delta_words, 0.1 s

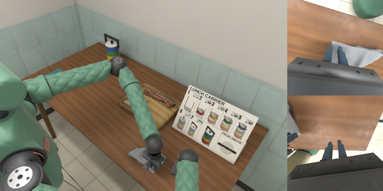R 180 1044 515, 0 100 0, 89 0 -45, 17. L 44 1111 637, 0 100 0, -75 0 66, 17. Base. Camera 1931, 0 68 74, 100 1 0

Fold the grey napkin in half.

R right 0 L left 1 down 4
